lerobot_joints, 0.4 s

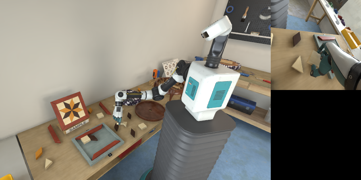R joints 11 30 81 66 -87 -81, 403 -333 59, -1 0 -100, 25 97 0, 31, tips 15 15 110, 16 77 108, 6 45 63, -10 42 56, -22 42 51. Torso joints 448. Base. Camera 561 581 884, -25 -84 -48, -97 25 7
{"j1.pos": 10.8, "j2.pos": 29.8, "j3.pos": 80.6, "j4.pos": 65.5, "j5.pos": -86.6, "j6.pos": -80.6, "grip.pos": 32, "thumb_x.pos": 15.1, "thumb_y.pos": 15.0, "thumb_z.pos": 110.0, "index_x.pos": 16.2, "index_y.pos": 76.9, "index_z.pos": 108.4, "middle_x.pos": 6.4, "middle_y.pos": 44.7, "middle_z.pos": 62.8, "ring_x.pos": -10.3, "ring_y.pos": 42.0, "ring_z.pos": 56.2, "little_x.pos": -21.8, "little_y.pos": 42.1, "little_z.pos": 50.9, "t1.pos": 448.5, "forward.pos": 0.0, "left.pos": 0.0, "turn_left.pos": 0.0}

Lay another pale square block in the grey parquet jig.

{"j1.pos": 16.5, "j2.pos": 23.8, "j3.pos": 75.8, "j4.pos": 55.7, "j5.pos": -76.7, "j6.pos": -65.7, "grip.pos": 16, "thumb_x.pos": 15.8, "thumb_y.pos": 20.3, "thumb_z.pos": 109.7, "index_x.pos": 16.9, "index_y.pos": 71.5, "index_z.pos": 107.2, "middle_x.pos": 6.3, "middle_y.pos": 44.7, "middle_z.pos": 62.7, "ring_x.pos": -10.5, "ring_y.pos": 42.2, "ring_z.pos": 56.2, "little_x.pos": -21.1, "little_y.pos": 41.3, "little_z.pos": 51.2, "t1.pos": 448.5, "forward.pos": -0.1, "left.pos": 0.1, "turn_left.pos": 0.0}
